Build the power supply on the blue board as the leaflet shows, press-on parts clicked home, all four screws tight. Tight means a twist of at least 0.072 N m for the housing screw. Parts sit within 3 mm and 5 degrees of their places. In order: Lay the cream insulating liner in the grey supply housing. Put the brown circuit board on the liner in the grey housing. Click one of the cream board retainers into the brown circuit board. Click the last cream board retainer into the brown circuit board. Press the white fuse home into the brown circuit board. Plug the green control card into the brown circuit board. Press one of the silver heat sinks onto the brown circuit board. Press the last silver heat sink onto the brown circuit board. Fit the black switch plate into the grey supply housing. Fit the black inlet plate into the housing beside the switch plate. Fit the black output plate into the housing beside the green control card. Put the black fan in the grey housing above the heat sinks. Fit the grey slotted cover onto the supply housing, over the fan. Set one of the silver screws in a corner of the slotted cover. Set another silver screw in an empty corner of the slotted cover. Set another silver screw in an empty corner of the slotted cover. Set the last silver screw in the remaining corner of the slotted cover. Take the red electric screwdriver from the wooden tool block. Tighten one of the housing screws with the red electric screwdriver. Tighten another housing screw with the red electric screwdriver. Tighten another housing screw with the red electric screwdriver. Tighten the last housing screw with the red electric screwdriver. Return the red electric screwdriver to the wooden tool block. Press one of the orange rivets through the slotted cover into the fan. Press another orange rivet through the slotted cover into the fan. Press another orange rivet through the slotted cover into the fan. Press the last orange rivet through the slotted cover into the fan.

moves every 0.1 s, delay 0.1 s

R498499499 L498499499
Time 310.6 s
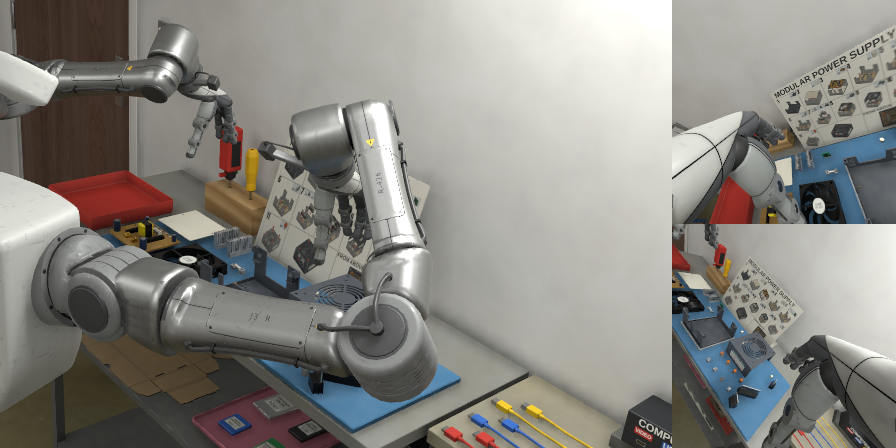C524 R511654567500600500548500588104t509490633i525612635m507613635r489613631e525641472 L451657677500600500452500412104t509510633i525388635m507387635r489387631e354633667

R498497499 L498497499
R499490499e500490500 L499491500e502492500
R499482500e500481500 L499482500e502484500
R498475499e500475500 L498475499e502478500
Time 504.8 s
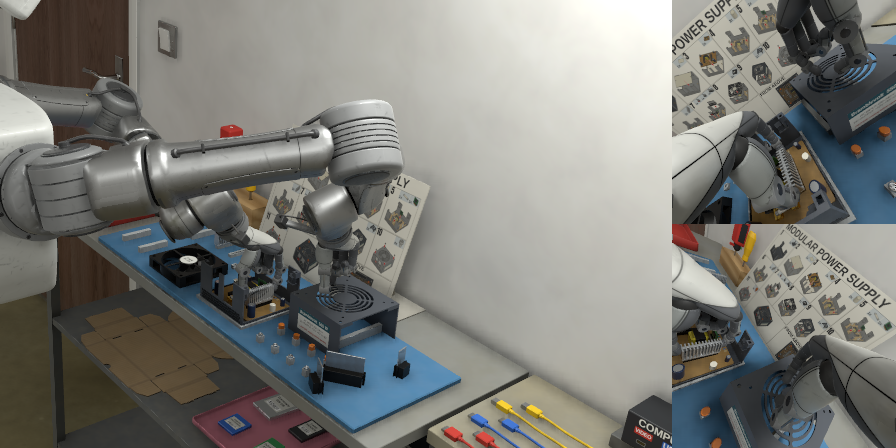C524 R514707631500600500532500595009t517533623i518569623m507547580r489543571e514603539 L480720647500600498425499434035t513484634i516415635m507452568r489454560e397648690

L498509500t499467492
L498511500t499468492
L498511501t499468493i504534492
Lt502468493i504533492
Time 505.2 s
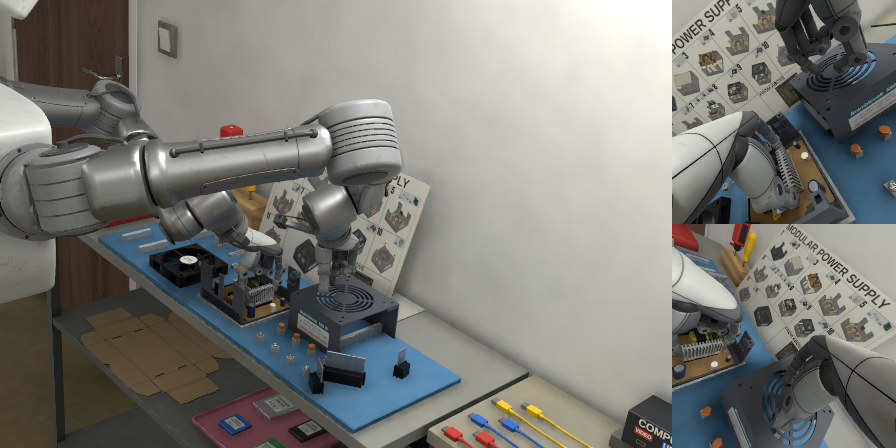C524 R513706631500600500532500595009t517533623i518569623m507547580r489543571e514603539 L481720647501600499425500434035t513484633i516415635m507452568r489454560e397649690

Lt502467493
L498510500t503467493
Lt503467493
L498507500t503467493
L498500500t503467493
L498498500t503467493
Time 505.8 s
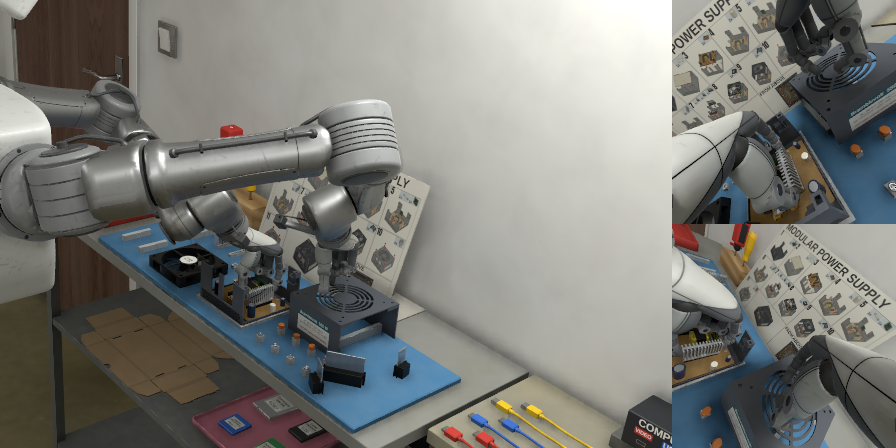C524 R514707631500600500532500595009t517533623i518569623m507547580r489543571e514603539 L481720647500600498425499434035t513484633i516415635m507452568r489454560e397649690

L498498500t503467493
Lt503467493
Lt503467492
Lt503467493
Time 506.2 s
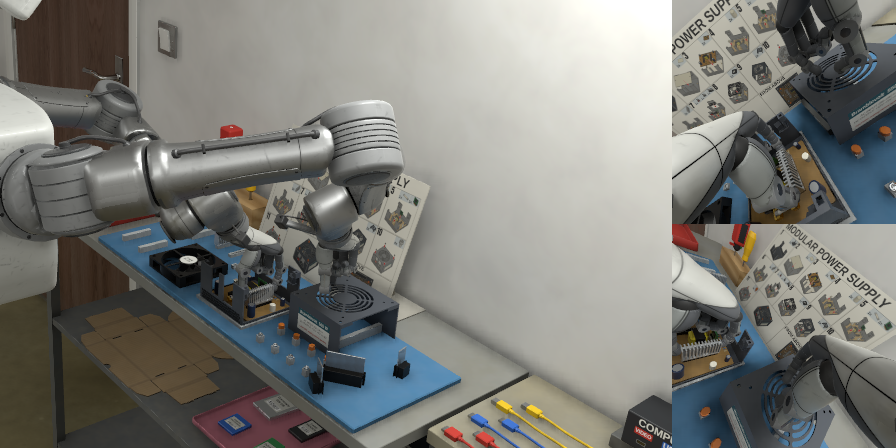C524 R514707631500600500532500595009t517533623i518569623m507547580r489543571e514603539 L481720647500600498425499434035t513485634i516415635m507452568r489454560e397649690

Lt503467493
Lt501483498i502517498
Lt500500499i500500501
Lt500501500i500499500
hold
Lt500501500i500500499
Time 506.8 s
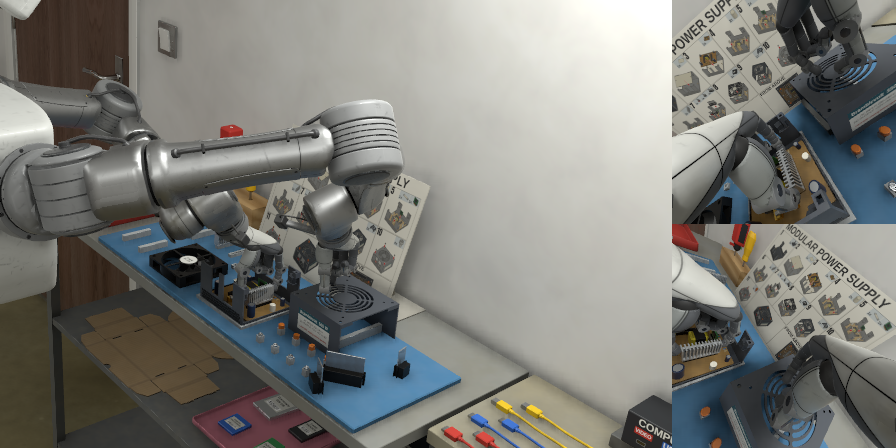C524 R514707631500600500532500595009t517533623i518569623m507547580r489543571e514603539 L480720647500600499425499434038t513487634i516412635m507452568r489454560e397649690

hold
Lt499505500i500496500m500500501r500500501
Lt499506500i500493500m500501506r500502505
Lt499504500r500501506
Lt500501500i500498500m500500507r500501506
L499496500m500500506r500501506
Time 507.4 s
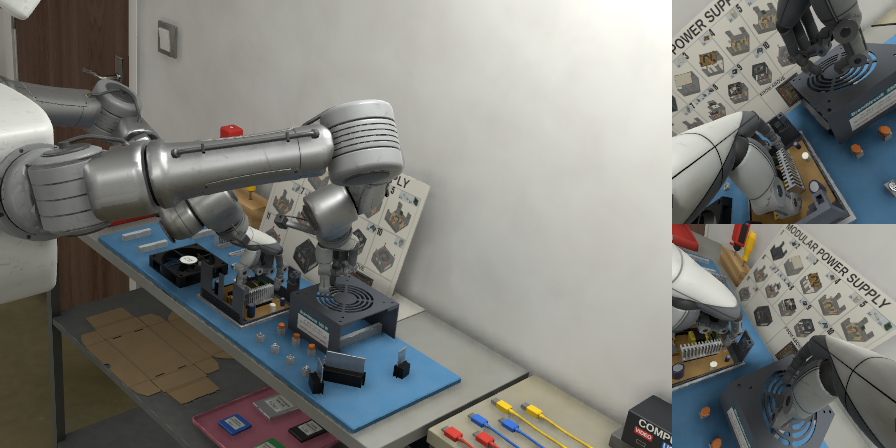C524 R514707631500600500532500595009t517533623i518569623m507547580r489543571e514603539 L480720647500600498425499434046t512492634i516406635m507453573r489455564e397649690

L499490500m500500505r500501505e502491501
L498482500
L498475500m500500502
L499471500
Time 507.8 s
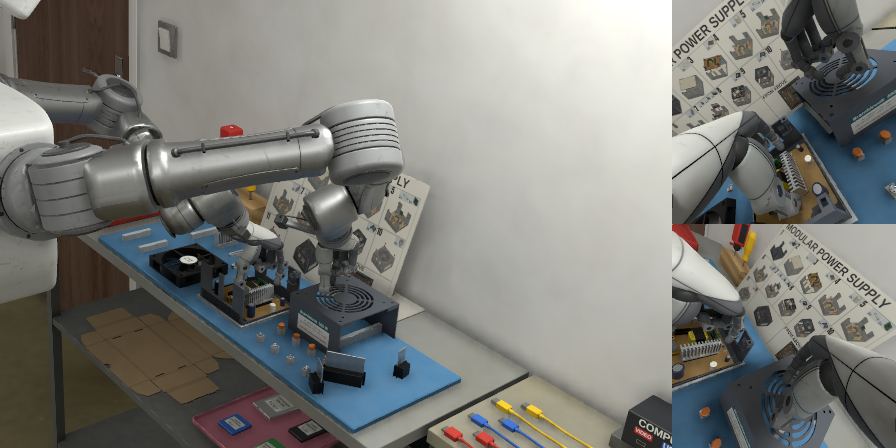C524 R514707631500600500532500595009t517533623i518569623m507547580r489543571e514603539 L480716647500600498425499434046t512492634i516407635m507453579r489456571e397646691

L499468499
L499474500e501482503
L499486500
L498496500
